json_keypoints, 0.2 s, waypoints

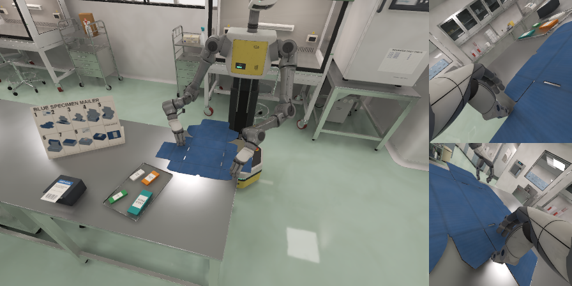R 581 -346 23, 18 12 -98, 81 55 22, 45, tips 13 17 134, 25 79 135, 6 79 135, -11 80 131. L 761 23 25, 27 -12 -95, -87 40 -30, 40, tips 14 -22 134, 25 -79 135, 6 -78 135, -11 -80 131. Base. Camera 1517 23 894, -74 -12 -66, -18 98 3
{"right": {"points": [558.9, -360.4, 140.5, 554.3, -364.1, 16.3, 607.0, -328.3, 30.4], "thumb": [13.1, 17.2, 134.1], "index": [25.1, 78.7, 135.3], "middle": [6.3, 78.7, 135.4], "ring": [-11.1, 79.5, 131.3]}, "left": {"points": [728.3, 36.6, 139.5, 735.0, 34.5, 16.0, 787.1, 10.6, 33.8], "thumb": [13.9, -22.3, 134.4], "index": [25.1, -78.8, 135.3], "middle": [6.3, -78.3, 135.4], "ring": [-11.2, -79.5, 131.3]}, "base": [0.0, 0.0, 0.000]}

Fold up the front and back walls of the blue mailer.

{"right": {"points": [564.8, -330.2, 135.7, 562.1, -331.7, 11.2, 617.0, -296.6, 27.7], "thumb": [12.7, 15.8, 134.3], "index": [25.0, 78.9, 135.3], "middle": [6.3, 78.9, 135.5], "ring": [-11.2, 78.8, 131.3]}, "left": {"points": [719.2, 77.2, 133.0, 720.9, 77.0, 8.5, 779.0, 50.3, 27.1], "thumb": [13.0, -16.0, 134.3], "index": [25.0, -78.9, 135.3], "middle": [6.3, -78.0, 135.1], "ring": [-11.2, -78.8, 131.3]}, "base": [0.0, 0.2, 0.000]}
